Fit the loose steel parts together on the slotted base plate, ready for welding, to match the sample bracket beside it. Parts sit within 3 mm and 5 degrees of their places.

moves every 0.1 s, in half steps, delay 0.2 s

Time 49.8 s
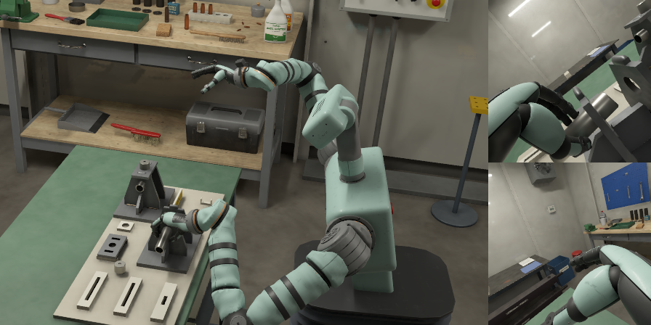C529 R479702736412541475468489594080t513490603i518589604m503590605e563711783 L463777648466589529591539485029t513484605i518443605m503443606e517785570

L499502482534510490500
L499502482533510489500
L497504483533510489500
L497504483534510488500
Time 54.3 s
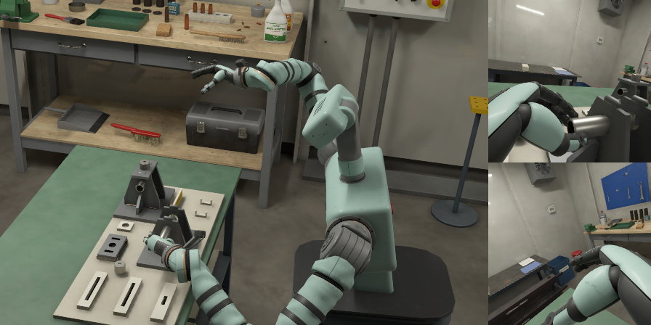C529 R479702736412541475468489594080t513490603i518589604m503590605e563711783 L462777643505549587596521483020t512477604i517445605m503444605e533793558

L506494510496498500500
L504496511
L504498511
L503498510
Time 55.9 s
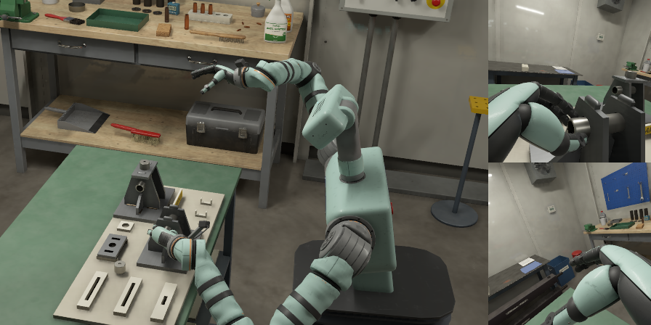C529 R478702736412541475468489594080t513490603i518589604m503590605e562711783 L463777651503552585596521484020t513477604i517445605m503444605e530794562

hold
Lt500493498i500504499m500503499
L502496499t500499500i500501500m500501500
Lt500501500i500499500m500499500
L502496499t500501500i500498500m500498500
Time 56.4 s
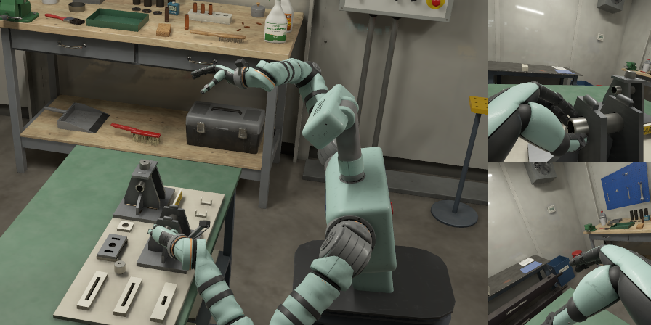C529 R479702736412541475468489594080t513490603i518589604m503590605e563711783 L464777652503552585596521484021t512478604i518445605m503444605e530794563

L501490490t500502500i500498500m500497500
L497482483t500502500i500497500m500497500
L488472479496500500500t500508500i500491500m500492500
L474464478490500499500t500513500i500486500m500487500
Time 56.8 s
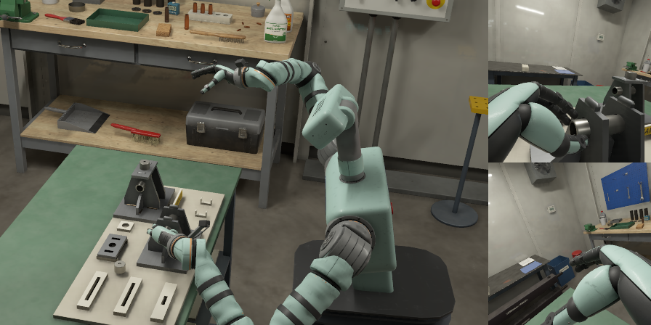C529 R479702736412541475468489594080t513490603i518589604m503590605e563711783 L463775650503552585596521484025t512480604i518442605m503441605e530793562

L449464492480498497500t500517500i500482500m501484500
L430468510470496496500t500515500i500486500m501486500
L420480522466496496500
L420494529466496496500
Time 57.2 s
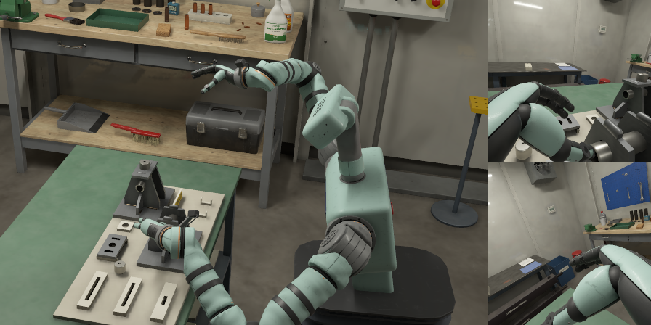C529 R479702736412541475468489594080t513490603i518589604m503590605e563711783 L455769648504561579597517482056t512494605i518426605m503426606e523784561

L423510534466496496500
L427522534464496497500
L436538534464494497500
L446552530467494498500
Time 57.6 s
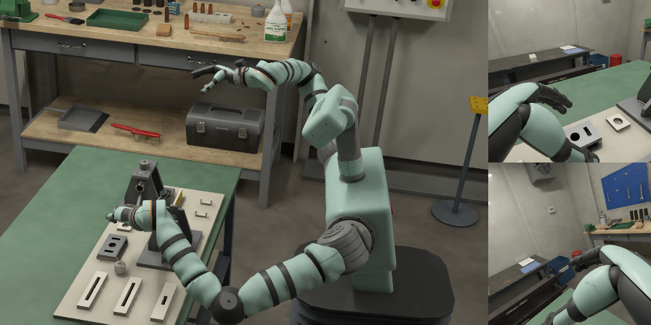C529 R478702736412541475468489594080t513490603i518589604m503590605e563711783 L437771654505579561598509480068t512501605i518421605m504421606e508770573

L463562523469496499500
L478562514474496499500
L492548507482498501500
L501530502491498500500
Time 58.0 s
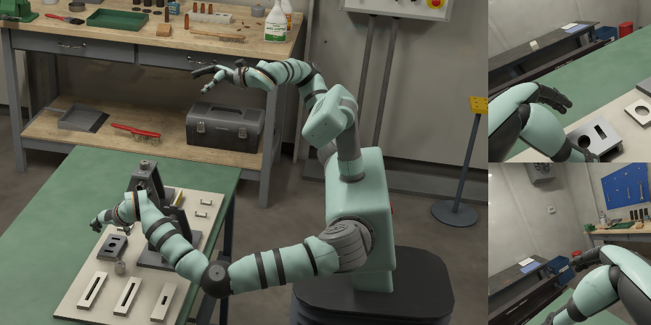C529 R478702736412541475468489594080t513490603i518589604m503590605e563711783 L427781658506590543598502482068t512501605i518421605m504420606e502764589

L502514499
hold
hold
hold
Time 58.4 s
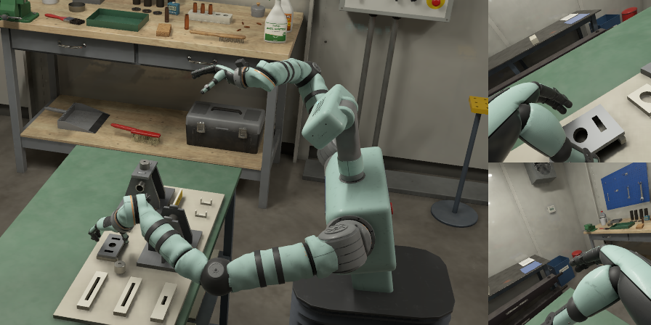C529 R479702736412541475468489594080t513490603i518589604m503590605e563711783 L425790659506593536599500483068t512501605i518421605m504420606e502765593

L503506498t500495500i500506500m500505500
L503516498
L503522498503502501500i500506500m500505500
L503520498t500496500i500506500m500505500
L503510498t500496500i500506500m500505500
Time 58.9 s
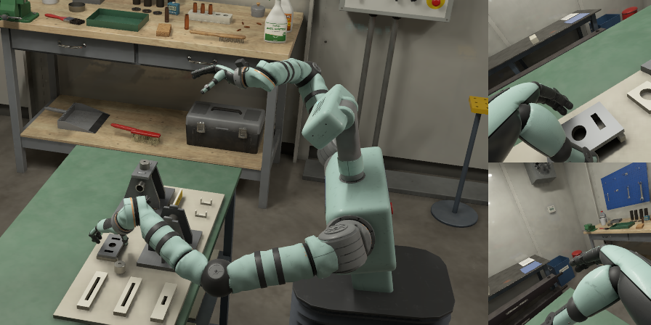C529 R479702736412541475468489594080t513490603i518589604m503590605e563711783 L425792659506593536599500483061t512498605i518425605m504424606e502766593

Lt500496500i500505500m500505500
Lt500496500i500501500m500505500
Lt500496500m500505500
Lt500497500i500502500m500501499
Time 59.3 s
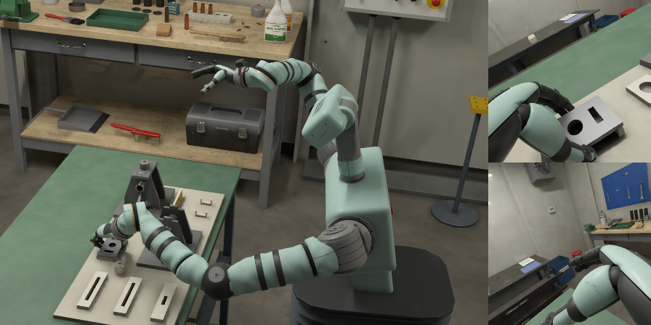C529 R478702736412541475468489594080t513490603i518589604m503590605e563711783 L425795659506593536598500482051t512494605i518431605m504430606e503768593

Lt501490500i500508500m500503499
Lt501482498i500513499m500506499
Lt502479497i500514498m500507498
Lt501479497i499515498m500508499
hold
Lm500508499
hold
L503488498
L503474498
L508450498
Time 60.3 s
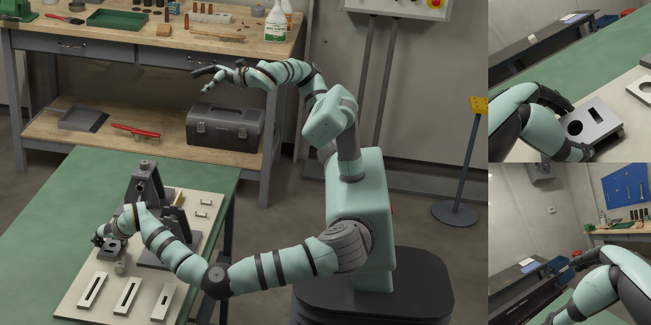C529 R479702736412541475468489594080t513490603i518589604m503590605e563711783 L425795659506593536598500482047t512491605i517432605m504432605e503768593

L518432499
L532418500
L548412503
L562418504
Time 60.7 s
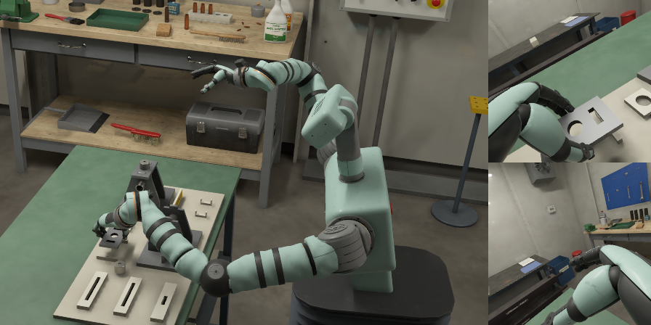C529 R478702736412541475468489594080t513490603i518589604m503590605e563711783 L427784659506593536598501482047t512492605i517433605m504432606e502764591

L574428504
L582440507
L587450508
L587462508
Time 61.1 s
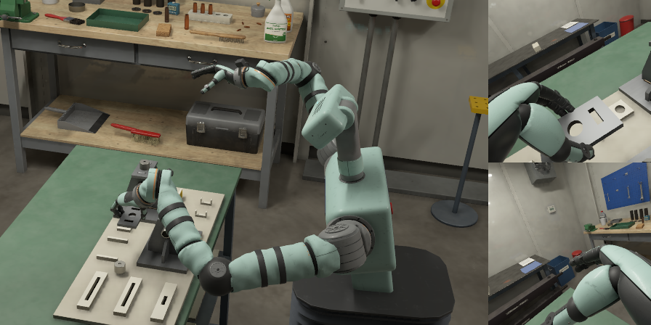C529 R479702736412541475468489594080t513490603i518589604m503590605e563711783 L441768661505593537598501483047t512492605i517433605m504432606e502758585

L582472507
L569484505
L555496504
L533506502
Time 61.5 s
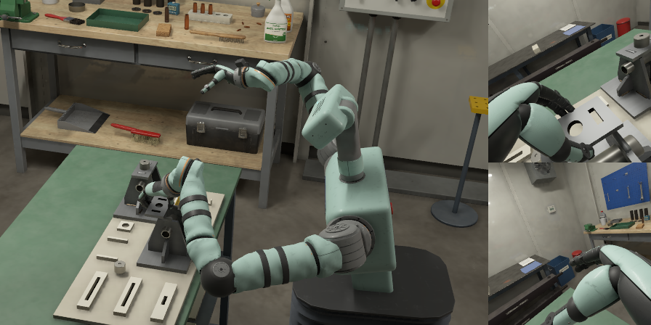C529 R479702736412541475468489594080t513490603i518589604m503590605e563711783 L459761663505593537598501483047t512492605i517433605m504432606e502754579

L516508500
L509502500
Le498510505
L503496498
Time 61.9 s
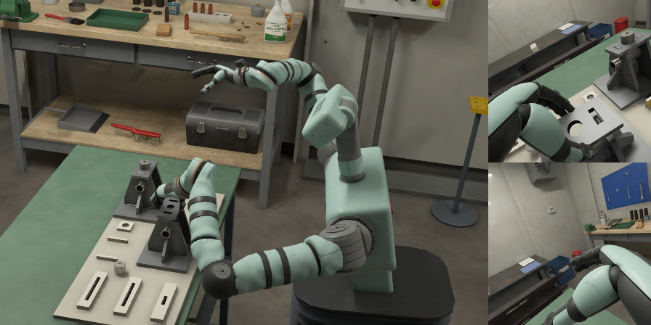C529 R479702736412541475468489594080t513490603i518589604m503590605e563711783 L465763663506593537598501482047t512492605i517433605m504432606e503754577

hold
L502496499
L502500499499500498500
L501504502
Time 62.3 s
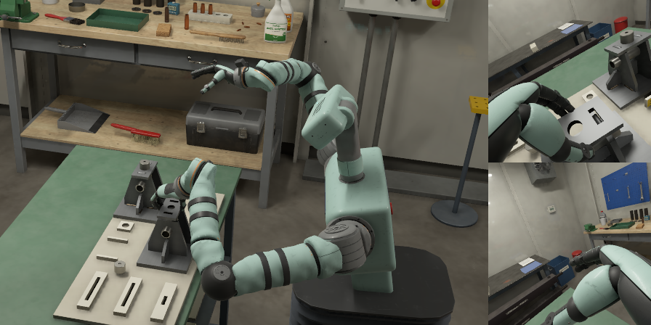C529 R478702736412541475468489594080t513490603i518589604m503590605e563711783 L465763663506593536598500482047t512492605i517433605m504432606e503755578

L501506502
L502506499
L503504496
L503504496
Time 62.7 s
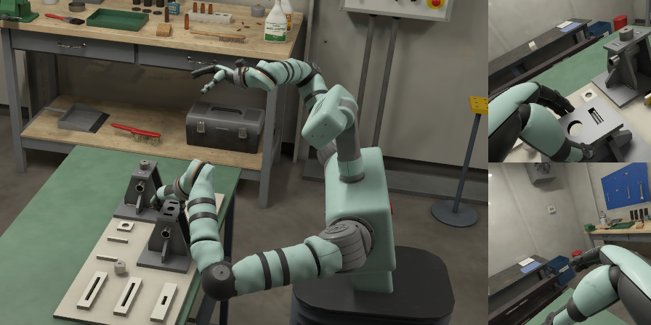C529 R478702736412541475468489594080t513490603i518589604m503590605e563711783 L465765664507593536598499482047t512492605i517433605m504432606e503756578

L502504499
L502504499
hold
hold
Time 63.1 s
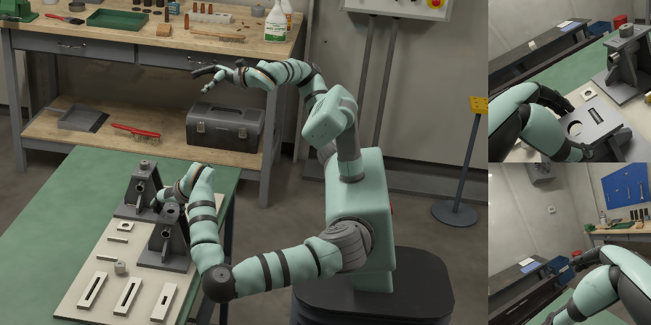C529 R479702736412541475468489594080t513490603i518589604m503590605e563711783 L465767664507593536598499482047t512492605i517433605m504432606e503757578

Lt502486499i500509499m500505499
Lt500497500i500502500m500501500
Lt500501500i500499500m500499500
L503494498t500501500i500499500m500498500
L503486498t500501500i500498500m500498500
L501476497t500502500i500498500m500498500
L492468491t500505500i500494500m500494500
L482468480t500503500
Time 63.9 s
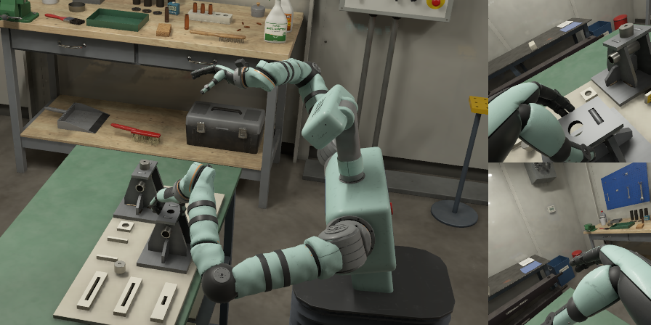C529 R478702736412541475468489594080t513490603i518589604m503590605e562711783 L465766664507593536598500482051t512494605i517430605m504430606e503757578

L463478463504500500500t501502500
L445492446507500501500
L434506436509500500500
L432520433509498500500
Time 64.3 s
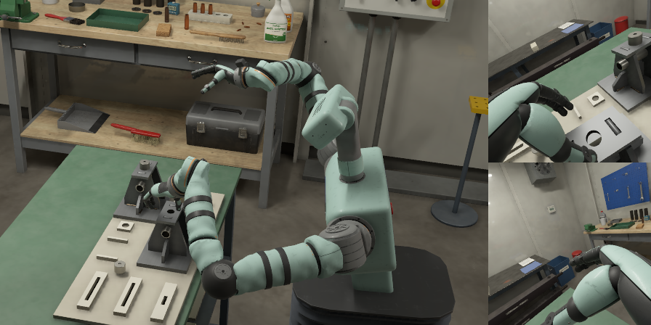C529 R479702736412541475468489594080t513490603i518589604m503590605e562711783 L460761660507593537598499482060t512497605i518425606m504424606e503754576

L436534435509498500500
L439546440509500500500
L446558448509500500500
L457568456509498500500
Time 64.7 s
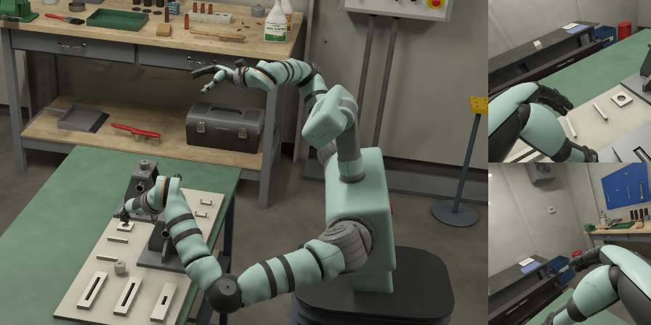C529 R478702736412541475468489594080t513490603i518589604m503590605e563711783 L445765646508590543598499482060t513497605i517425606m504424606e507760571

L471572468507498501500
L483566482505498502500
L493546492
L501526497
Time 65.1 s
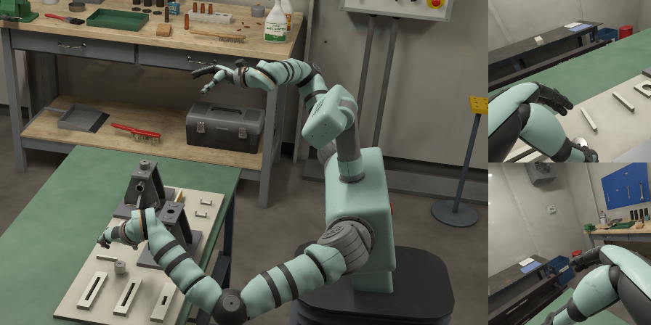C529 R478702736412541475468489594080t513490603i518589604m503590605e563711783 L435780636509587549598500482061t513497605i517425605m504424606e510769569

L503512501
L503502501500500500500
hold
hold
